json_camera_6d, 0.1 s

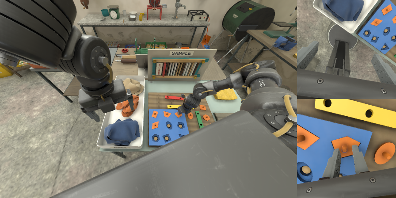R 259 108 802, -7 46 89, 90 -35 25, 25. L -118 46 347, 0 59 81, 93 -31 22, 110. Camera 789, 0 -59 -81
{"right": {"position": [0.259, 0.108, 0.802], "rotation": [-0.426, -0.817, 0.388, 0.902, -0.349, 0.254], "gripper": 0.025}, "left": {"position": [-0.118, 0.046, 0.347], "rotation": [-0.377, -0.751, 0.542, 0.926, -0.306, 0.221], "gripper": 0.110}}

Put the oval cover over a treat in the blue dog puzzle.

{"right": {"position": [0.302, 0.100, 0.792], "rotation": [-0.355, -0.808, 0.470, 0.934, -0.287, 0.211], "gripper": 0.028}, "left": {"position": [-0.118, 0.046, 0.347], "rotation": [-0.377, -0.751, 0.542, 0.926, -0.306, 0.221], "gripper": 0.110}}
